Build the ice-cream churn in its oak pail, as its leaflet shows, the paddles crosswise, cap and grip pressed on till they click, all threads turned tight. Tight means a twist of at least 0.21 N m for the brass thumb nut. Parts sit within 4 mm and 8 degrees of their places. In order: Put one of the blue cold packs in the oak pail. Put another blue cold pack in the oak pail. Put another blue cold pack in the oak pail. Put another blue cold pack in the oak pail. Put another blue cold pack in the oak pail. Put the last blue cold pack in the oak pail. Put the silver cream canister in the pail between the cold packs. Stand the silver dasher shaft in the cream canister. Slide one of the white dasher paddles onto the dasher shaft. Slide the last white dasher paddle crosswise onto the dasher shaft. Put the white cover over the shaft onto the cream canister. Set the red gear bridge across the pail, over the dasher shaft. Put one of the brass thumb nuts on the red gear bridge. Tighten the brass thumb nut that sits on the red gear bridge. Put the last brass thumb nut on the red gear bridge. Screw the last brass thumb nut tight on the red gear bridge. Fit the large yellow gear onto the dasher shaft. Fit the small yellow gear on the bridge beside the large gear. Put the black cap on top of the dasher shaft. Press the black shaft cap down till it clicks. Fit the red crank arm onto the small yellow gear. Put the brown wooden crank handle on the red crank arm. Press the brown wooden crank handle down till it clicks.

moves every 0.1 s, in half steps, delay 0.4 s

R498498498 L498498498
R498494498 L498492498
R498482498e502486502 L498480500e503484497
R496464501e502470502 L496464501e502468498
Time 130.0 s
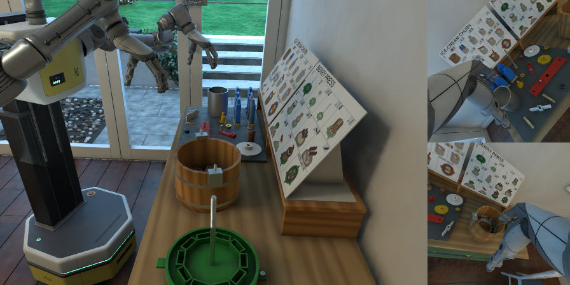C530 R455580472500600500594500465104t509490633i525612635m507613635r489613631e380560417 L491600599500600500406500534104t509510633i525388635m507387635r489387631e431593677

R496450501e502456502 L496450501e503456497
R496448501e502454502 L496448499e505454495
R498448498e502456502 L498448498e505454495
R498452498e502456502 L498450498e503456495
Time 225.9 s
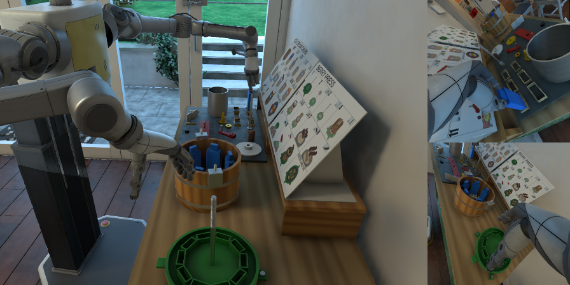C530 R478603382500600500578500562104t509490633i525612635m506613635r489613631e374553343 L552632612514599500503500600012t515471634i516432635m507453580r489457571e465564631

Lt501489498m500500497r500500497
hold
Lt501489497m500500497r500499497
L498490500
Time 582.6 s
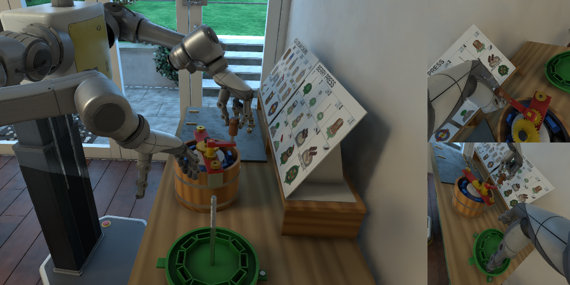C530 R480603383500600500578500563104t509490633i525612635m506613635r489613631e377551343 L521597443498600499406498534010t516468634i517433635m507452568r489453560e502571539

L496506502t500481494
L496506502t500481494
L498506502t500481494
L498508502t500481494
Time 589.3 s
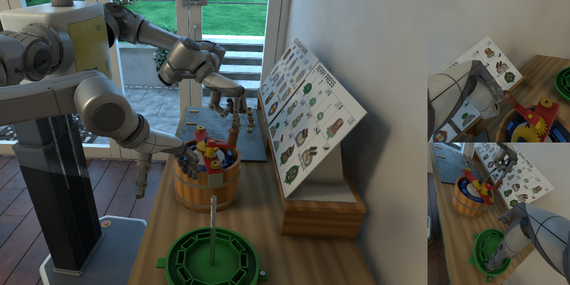C530 R480603383500600500578500563104t509490633i525612635m506613635r489613631e377551343 L520598445521597486407524529000t522452587i518447635m506453580r489457571e501577545

L498516502i500503499
Li501504499
Li501505499
L498512504
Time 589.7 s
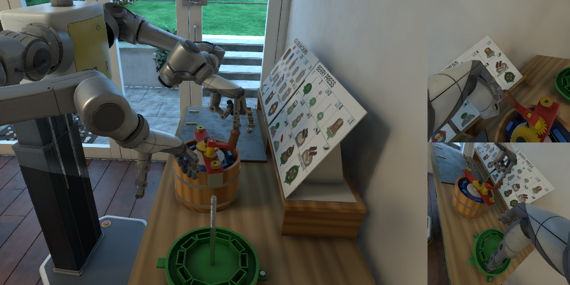C530 R480603383500600500578500563104t509490633i525612635m506613635r489613631e378551343 L521599445521597486408525529000t522452587i518444636m506453580r489457571e501578546

L498504502i501507498
L498496502i501507497e504488498
L496488502i501507497
L496482504502498502500
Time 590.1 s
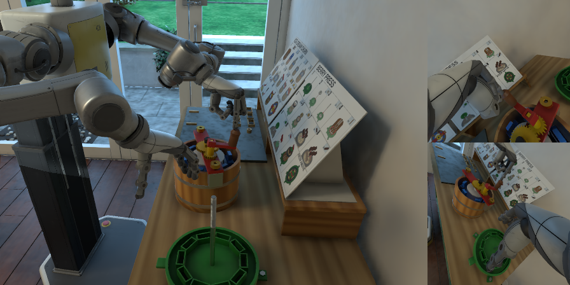C530 R480603383500600500578500563104t509490633i525612635m506613635r489613631e378551343 L520599445521597486408525529000t522452587i518444636m506453580r489457571e501578545

L496476502504490506500i501506498
L498472498506480512500i500502500
L502478494507470520500i500499501e498474444
L504488494509460524500i499495502e502450442
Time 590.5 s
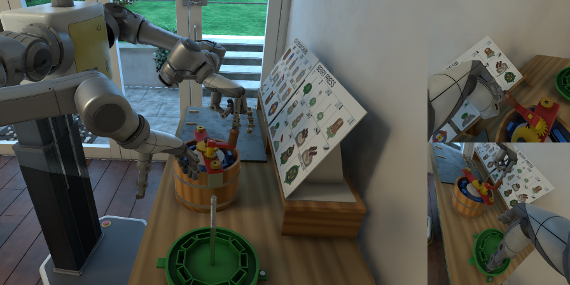C530 R481603383500600500578500563104t509490633i525612635m506613635r489613631e378551343 L521598445521597487407524529000t522452587i519449634m506453580r489457571e502577545

L504492494509456528500i500497501e504434448
L504490496507458528500i499497501e502436454
L502492498503466522500e501444468
L500494500501474516500e501454478
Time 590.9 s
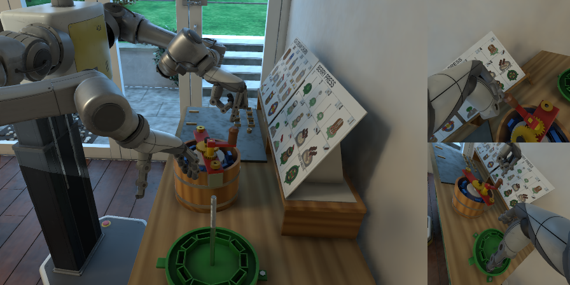C530 R480603383500600500578500563104t509490633i525612635m506613635r489613631e377551343 L521594445513599492403514517000t522453587i519452633m506453580r489457571e502573538

L500494502
L500496502500496502500
hold
hold
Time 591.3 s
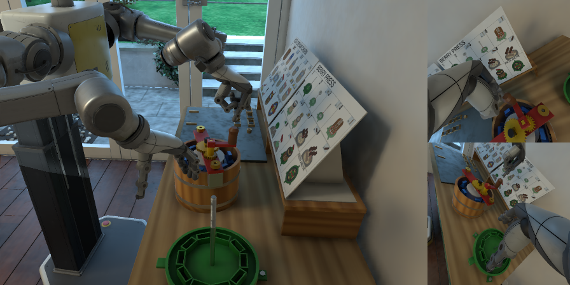C530 R480603383500600500578500563104t509490633i525612635m506613635r489613631e378551343 L521593443495600498401495489000t522452587i518448635m506453580r489457571e502561529

hold
Lt499499508i499491502
Lt496508531i498472504
Lt490533546i496452502
Lt488552537i499450499
Lt491547517i500462495
